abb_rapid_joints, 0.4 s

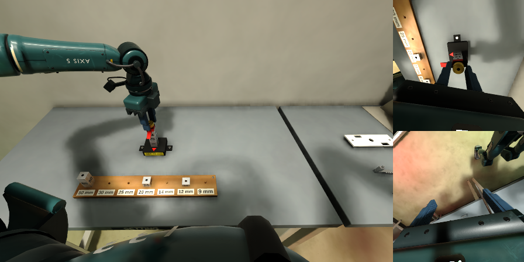R joints 125 -3 62 118 46 95 54, 133 -480 361, 0 0 -100, 0 100 0, 110. L joints 112 57 -119 103 -81 77 134, 456 296 132, 1 0 -100, 100 2 1, 32. Torso joints 419. Base. Head 18 44. Camera 107 25 500, 68 22 -70, 30 -95 0
T_ROB_R: MoveAbsJ [125.2,-2.8,62.4,118.3,45.5,94.7,53.6], vmax, fine, tool0;
T_ROB_R: g_MoveTo 110.0;
T_ROB_L: MoveAbsJ [111.7,57.0,-119.0,103.5,-81.2,76.8,133.5], vmax, fine, tool0;
T_ROB_L: g_MoveTo 32.3;
Set_torso [418.8];
Set_base [0.0,0.0,0.0];
Set_head [17.6,44.4];

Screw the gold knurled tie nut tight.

T_ROB_L: MoveAbsJ [111.6,57.0,-118.7,103.3,-81.0,77.1,163.6], vmax, fine, tool0;
T_ROB_L: g_MoveTo 0.3;
Set_head [17.4,44.4];
